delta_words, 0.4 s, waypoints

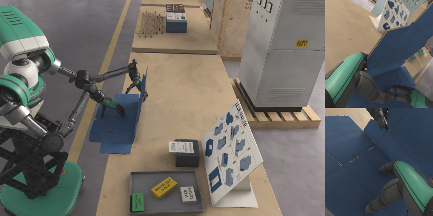R -253 994 1369, 0 100 0, 97 0 24, 96, tips 15 -10 124, 21 104 125, 4 102 126, -12 105 122, -28 102 103. L -129 917 1466, -37 29 -88, -92 -22 32, 84, tips 15 3 124, 21 -96 125, 4 -97 125, -12 -97 122, -27 -97 106. Base. Camera 1012, 2 56 83, 100 -4 0

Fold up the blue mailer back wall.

R down 17 near 1 tipnear 1 tipleft 4t500499500i500500500m501507501r500500500 L left 40 down 24 away 7 tipnear 2 cw 11 tipright 15 close 5t500498500i499505500m500502500r500502500l500500500 B500500500
